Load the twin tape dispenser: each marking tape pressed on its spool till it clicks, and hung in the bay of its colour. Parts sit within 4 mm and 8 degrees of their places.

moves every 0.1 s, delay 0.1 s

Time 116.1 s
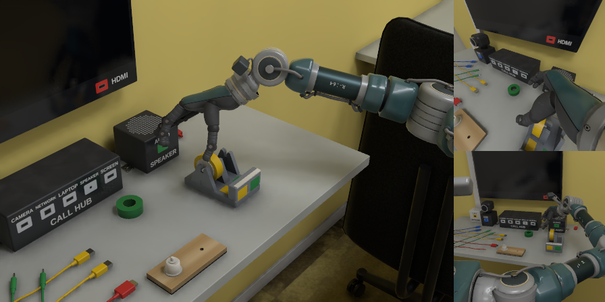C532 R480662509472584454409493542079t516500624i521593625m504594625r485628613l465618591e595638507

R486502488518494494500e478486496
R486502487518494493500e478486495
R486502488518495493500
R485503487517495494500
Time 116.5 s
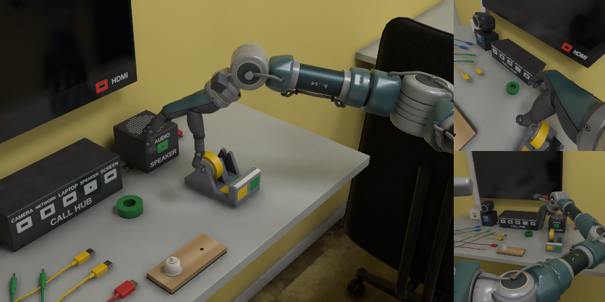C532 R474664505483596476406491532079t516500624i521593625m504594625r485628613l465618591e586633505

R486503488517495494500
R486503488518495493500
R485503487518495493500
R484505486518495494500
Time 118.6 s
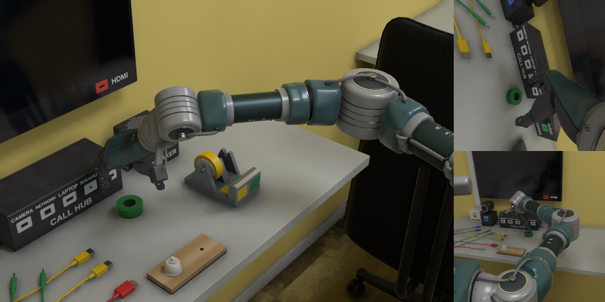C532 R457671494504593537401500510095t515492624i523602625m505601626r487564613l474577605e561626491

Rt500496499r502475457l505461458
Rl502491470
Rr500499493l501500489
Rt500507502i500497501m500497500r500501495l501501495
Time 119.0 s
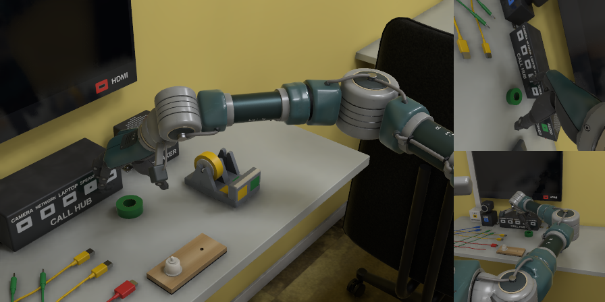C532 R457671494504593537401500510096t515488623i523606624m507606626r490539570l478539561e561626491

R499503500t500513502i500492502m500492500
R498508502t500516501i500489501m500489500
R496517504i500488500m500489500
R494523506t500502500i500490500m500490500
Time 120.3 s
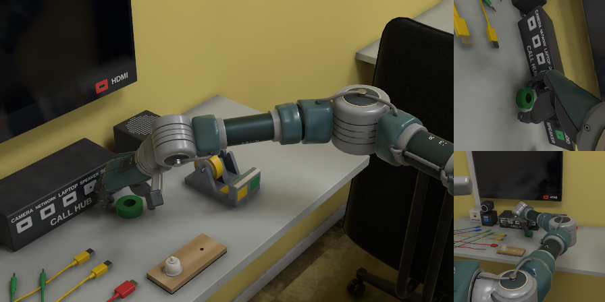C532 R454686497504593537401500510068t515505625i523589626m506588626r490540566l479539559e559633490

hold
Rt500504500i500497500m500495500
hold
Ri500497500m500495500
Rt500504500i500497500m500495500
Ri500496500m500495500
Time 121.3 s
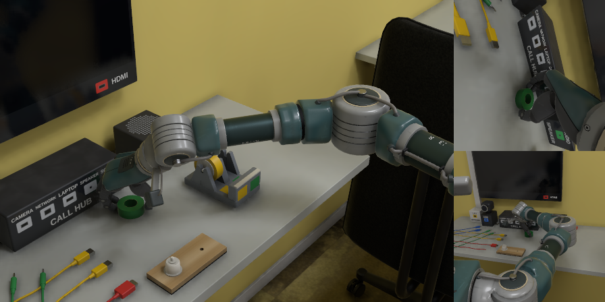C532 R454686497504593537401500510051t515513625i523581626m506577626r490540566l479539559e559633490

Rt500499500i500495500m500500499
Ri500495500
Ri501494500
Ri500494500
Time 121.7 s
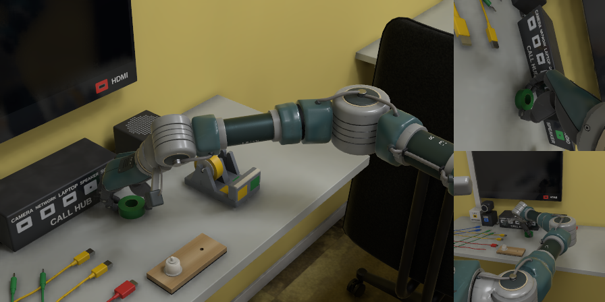C532 R454686497504593537401500510049t515512625i523576626m506577625r490540566l479539559e559633490

Rt500508499i500496499m500497500
Rt502525496i499491498m500490498r500500498l500500498
Rt503539490i498484495m499484495r500500497
R500497498t504540488i498480495m499482494l500500497
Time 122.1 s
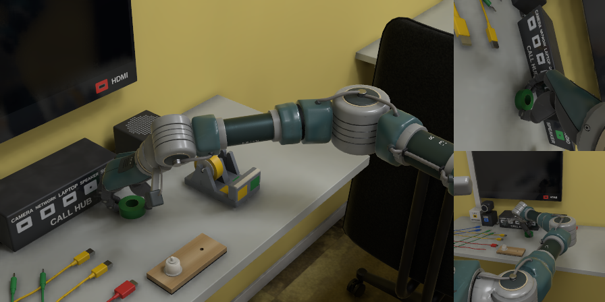C532 R454686497504593537401500510045t515515624i524574626m506575625r490540565l479539558e559633490

R500492498t504540488i498477494m499480494r500500497
R502483496r500500497l501501498
R504474493l501501498
R510470483501502500500t504538489i497480495m500483494r500500497l501501498
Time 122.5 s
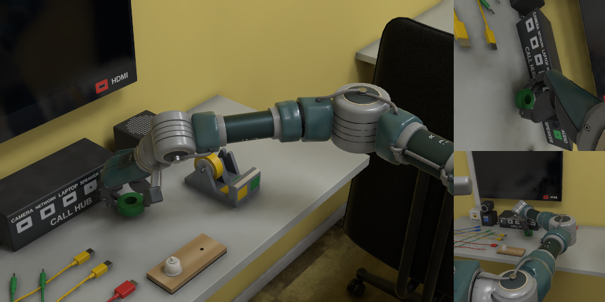C532 R455682496504593537401500510043t515515625i525573625m506574625r490540561l479540555e559630490

R517473471501505500500t503530493i497485497m500487496l500500498
R522479460500506500500r500501497l500500498
R525485456500506500500t503534491i497482496m500485495r500501497l500500498
R526489455500507499500t504538489i498480495m500483495l500501498
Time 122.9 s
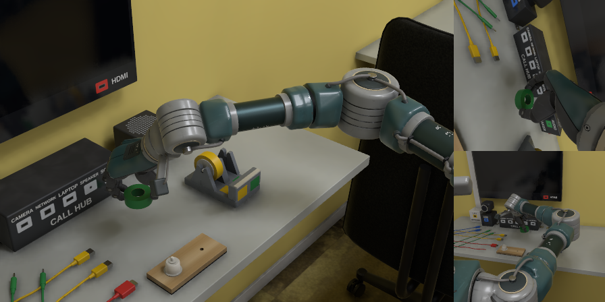C532 R462672484506593537401500516044t515515625i524574626m506574625r490541558l479541553e562624492

R526492454500507499500t504541487i497478494m500481494r500501498
R525495455500507499500r500501499
R523497459500506500500m500481493
R520499465500505500500r500502499
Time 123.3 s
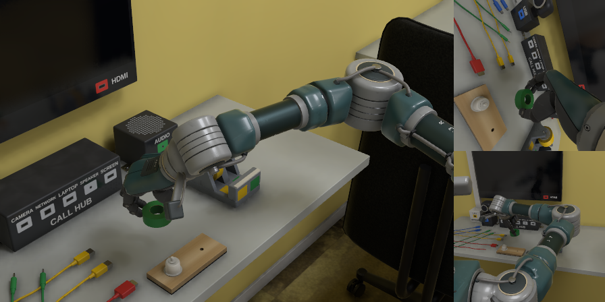C532 R473669467510593537403500526044t515515625i523574626m506574625r490542556l478541551e561621490

R516500471500503499500
R511501478500502499500
R507501485t503538489i498480495m500483494
R504501491t502529493i499484496m500487496l500501499
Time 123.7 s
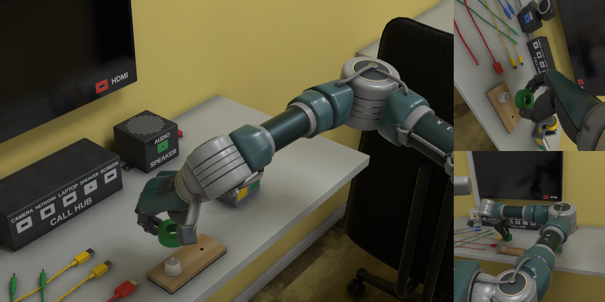C532 R479669456511592536405500530044t515515625i523574626m506574625r490543556l478541551e559620488

hold
Ri498484496
hold
hold
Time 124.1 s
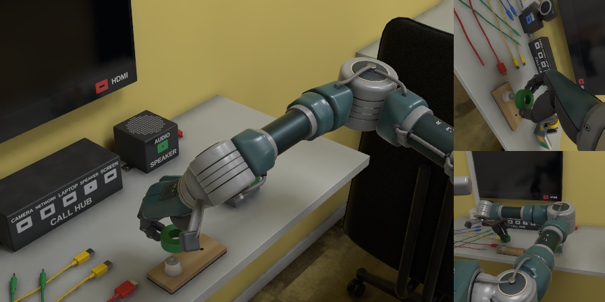C532 R480669455512593536405500530044t515515625i524574626m506574625r490543555l478542550e558620488

R501499499500501500500
hold
R500499499500500500500
hold
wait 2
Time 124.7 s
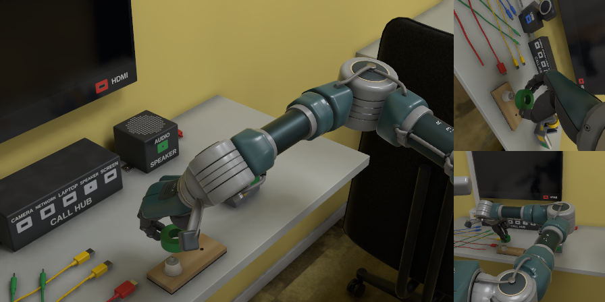C532 R480669455512593536405501530044t515515624i524574626m506574625r490543555l478542550e558620488

R499503496499500501500
R497508494
R496513493499500501500
R496517493499500501500
R498515495
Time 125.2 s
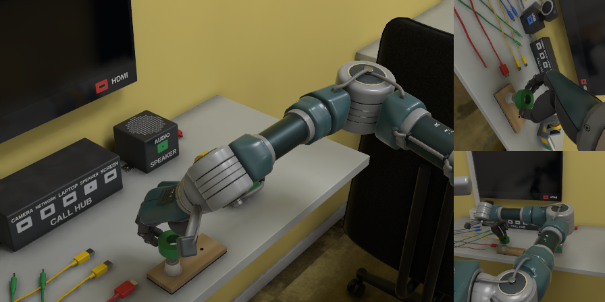C532 R478673453511593534405500530044t515515624i524574626m506574625r490543555l478542550e557623487

R500511497
R501509498
R501509499
R500509499
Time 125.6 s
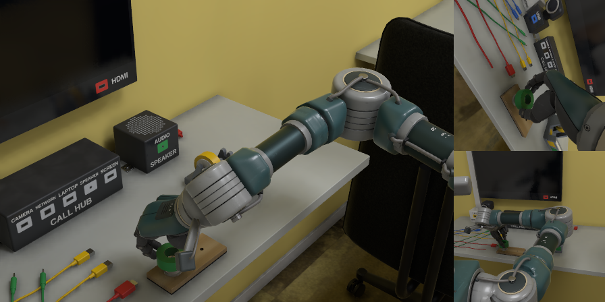C532 R478678452510593534405500530044t515515624i524574626m506574625r490543555l478542550e556625487

R500510499
R500512498
R500513499
R501512499
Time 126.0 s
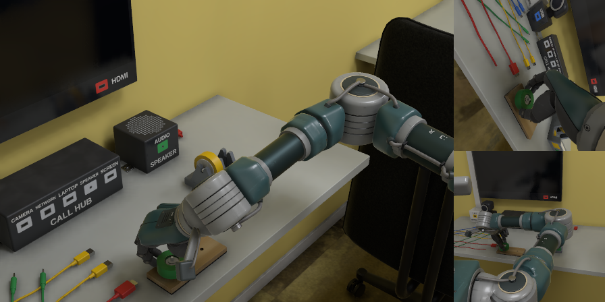C532 R478682452510593534405499530044t514515624i524573625m506574625r490543555l478542550e556627487

R501515499t505534491i498483496m500485495
Rt507538489i498481495m500483494
Rt506542487i498480494m500482494
hold
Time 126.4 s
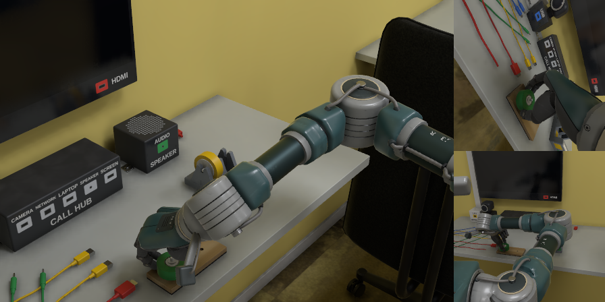C532 R478683452509593534405498530044t511514624i523572625m506573624r490543555l478542550e556628487

R502512500
Ri498481495
hold
hold
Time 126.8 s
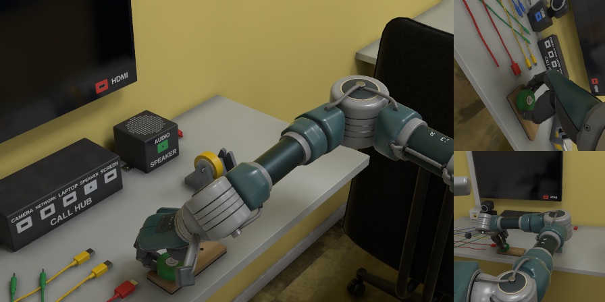C532 R477683452509593534405498530043t509514624i524571625m506573624r490543555l478542550e556628487

R502506501
R502499501
R503487501499500499500
R504475503498501500500
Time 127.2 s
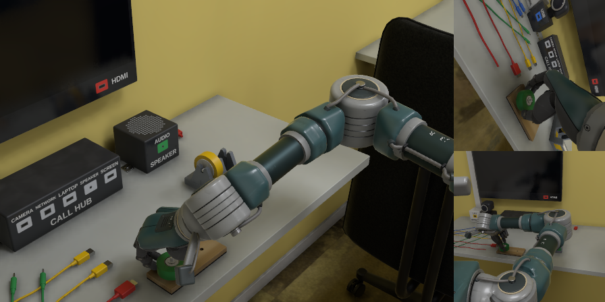C532 R477683452510594534405500530043t510514624i524572625m506574624r490543555l478542550e556627487

R507469513493503503500
R510473524487504505500t505534492i498483496m500485496
R513479533484506507500t504532492i498484496m500486496
R513483534483506507500t503530493i498485496m500487496
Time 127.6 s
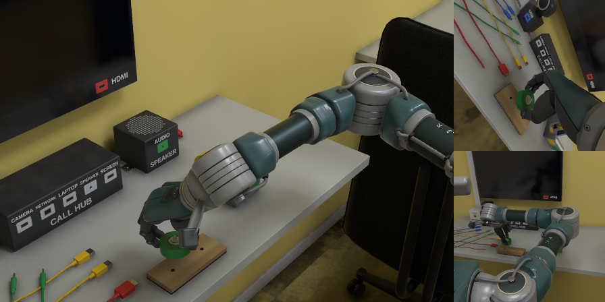C532 R480672459507597521406499534044t511514624i524572625m506574625r490543555l478542550e568624495

R513485533482506507500
R512486532482506507500
R513487531482506507500
R512488531483506507500
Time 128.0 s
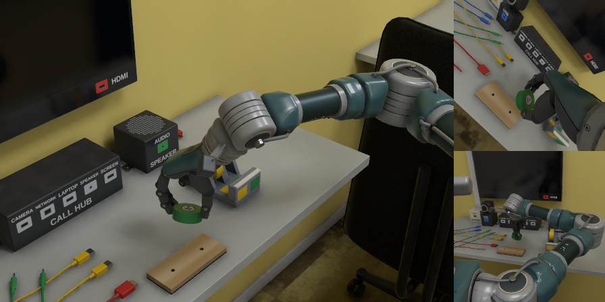C532 R485666473498600495410500543044t510514624i524572625m507574625r490543555l478542550e584628504

R512489531483506507500
R512489530482506506500
R513490530482506506500
R512489530482507507500
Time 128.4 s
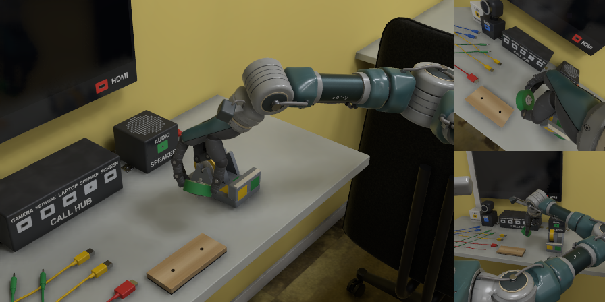C532 R489661485488595470414505550044t510514624i524572625m507574625r490543555l478542550e598631508

R512490529483507507500
R512490529483506507500
R512490529483506507500
R512491529482506507500
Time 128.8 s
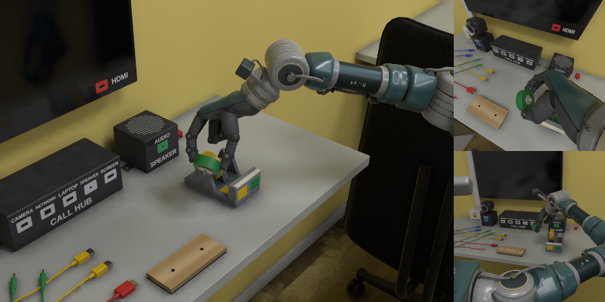C532 R493657496477584452417509556044t510514624i524572625m507574625r490543555l478542550e606634509

R512491529482506507500
R513493530482506507500
R514497531483506507500
R514502532483506507500t503530494i498486497m499486496
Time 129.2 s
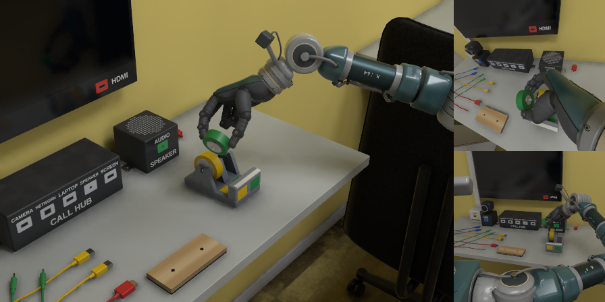C532 R498653510463564432422518560044t510514624i524572625m507574625r490543555l478542550e615638509

R514511534483506506500
R513518534485505506500
R512521530488504505500
R510519523490503504500
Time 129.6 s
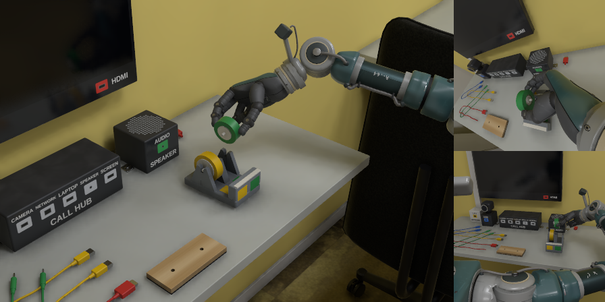C532 R502657524452543424425525561044t509514624i524572625m506574625r490543555l478542550e618643508

R507514514493502503500
R504508508496502501500
R502503503
hold
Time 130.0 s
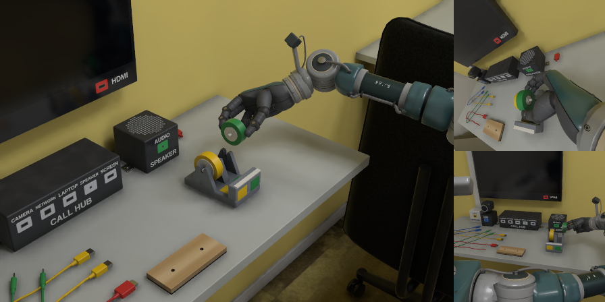C532 R505663531449535422426528561044t509514624i524572625m506574625r490543555l478542550e618646508

hold
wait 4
R496499495500500501500
R491500493500501501500
R486503491
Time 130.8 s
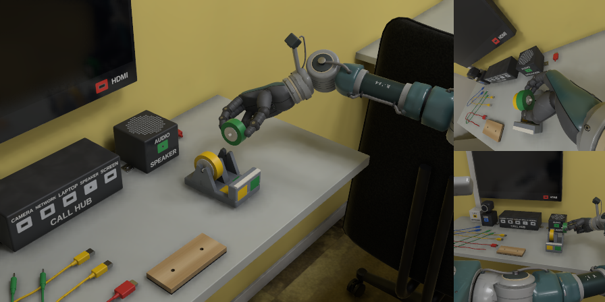C532 R504663530448534422426528561044t509514624i524572625m506574625r490543555l478542550e617646508

R485506490500502500500
R490509493e495501500
R497511496
R500512499
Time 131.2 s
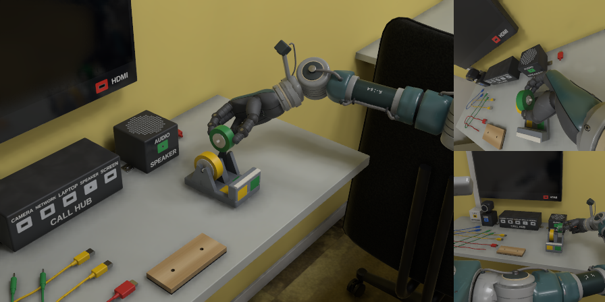C532 R499666527447534423427528563044t509514624i524572625m506574625r490543555l478542550e615647508

R500513498
R500512498
R500511497
R500509498
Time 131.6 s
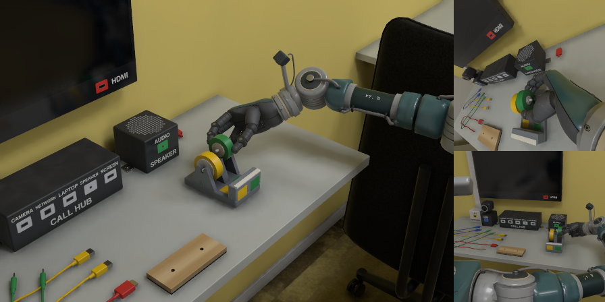C532 R499671527446534423427528563044t509514624i524572625m506574625r490543555l478542550e615649508

R500509498
R500509499t506530493m500486495
R501508499
hold
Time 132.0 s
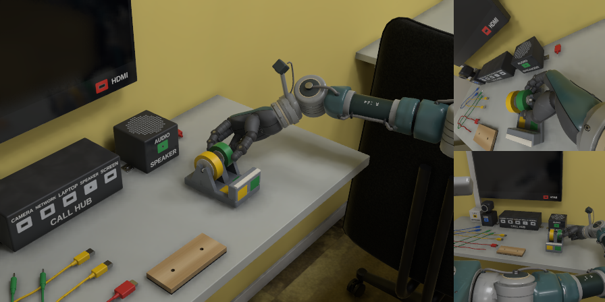C532 R498676527447534423427528563044t509514624i524572625m506574625r490543555l478542550e615650507

hold
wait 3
R500499498t502515498i499493498m500493498
Rt499500500i500499500m500499500
Rt500499500i500501500m500501500
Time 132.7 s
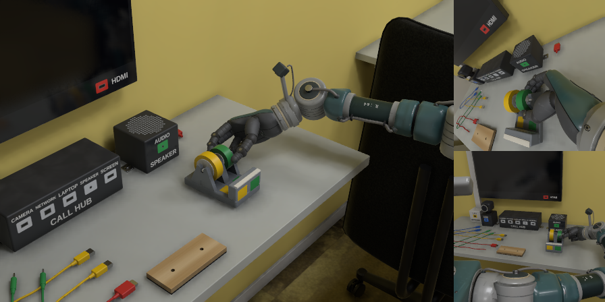C532 R498676527446534423427528563045t510514624i525572625m506575625r490543555l478542550e615650507

Rt500499500i500502500m500502500
Rt501499500i500502500m500502500
Rt501498500i500503500m500503500
Rt503494500i500510500m500508500r500498504l500500502
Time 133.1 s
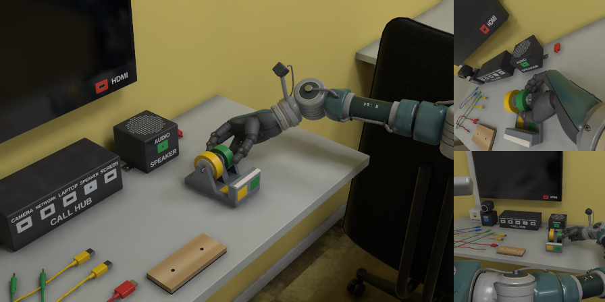C532 R498676527447534423427528563050t510511624i525575625m506577625r490543555l478542550e615650507

Rt504491500i499515500m500513500l501498505
Rt504493500i499512500m500510500r500498507l501497506
Rt503497500r500500504l500498503
Rr500500504l501498503
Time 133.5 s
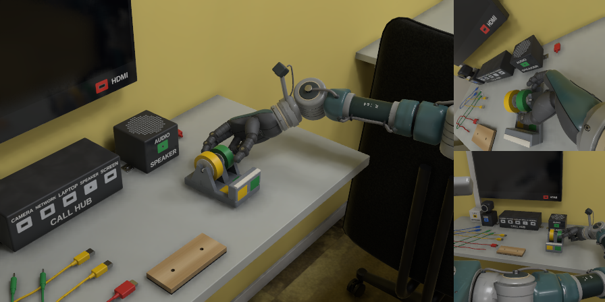C532 R498676527447534423427528563070t514503624i524589625m506589625r490541562l478540556e615650507

Rl501499503
hold
Rr500500502
Rl500500501
Rr500499501
Rr500499501
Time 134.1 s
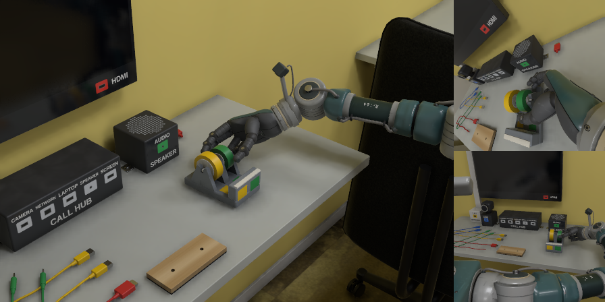C532 R498676527447534423427528563070t515504624i524589625m506589625r490541565l479539559e615650507

R501497499
R501492499
R501482498
R501472498
R505463494503499498500
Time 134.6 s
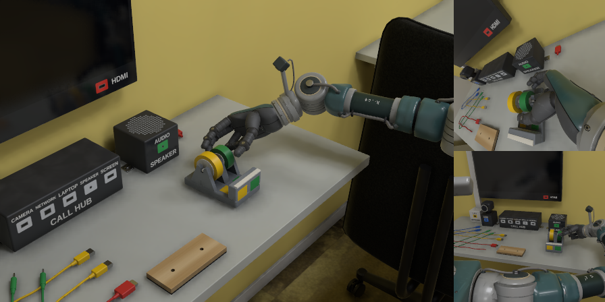C532 R499670527446534423427528563070t515504624i524589625m506589625r491540566l479539559e615648508

R512459486508498495500
R519459480513498493500
R522462477515498492500
R522467478515498492500
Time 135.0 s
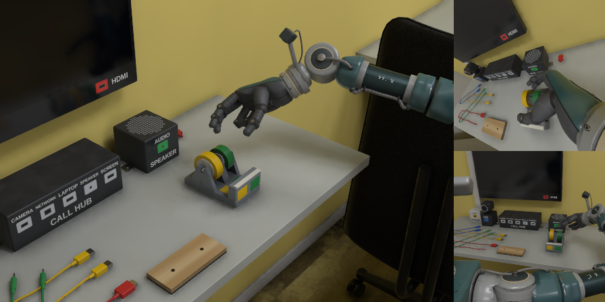C532 R506654521452550428428524565070t515504624i524589625m506589625r491540566l479539559e623639508

R519471481513498492500
R514478485510498494500
R509485489506498496500
R505492493503499498500
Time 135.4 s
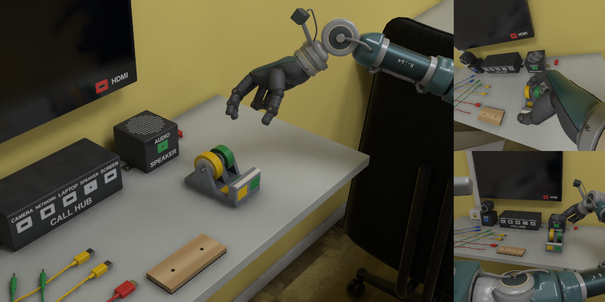C532 R512646515459565436428521567070t515504624i524589625m506589625r491540566l479539559e627635508

hold
hold
hold
hold
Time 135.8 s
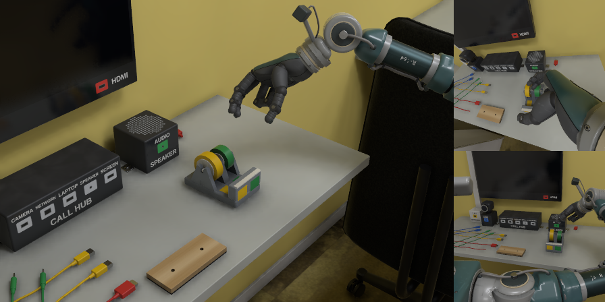C532 R513645515459565436428520567070t515504624i524589625m506589625r491540566l479539559e627635508

hold
hold
hold
hold
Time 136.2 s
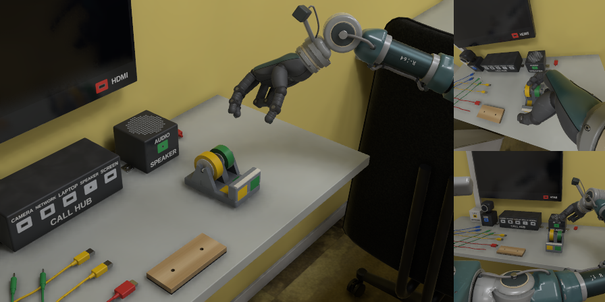C532 R512645515459565436428520567070t515504624i524589625m506589625r491540566l479539559e627635508

hold
hold
hold
hold
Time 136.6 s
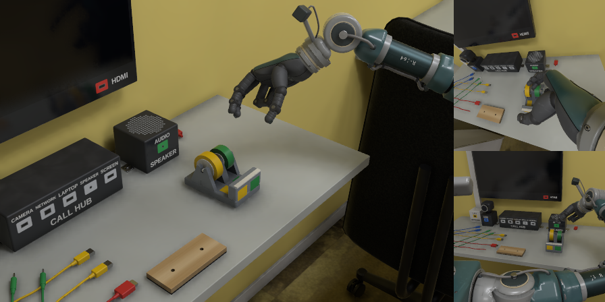C532 R512645515459565436428520567070t515504624i524589625m506589625r491540566l479539559e627635508

done
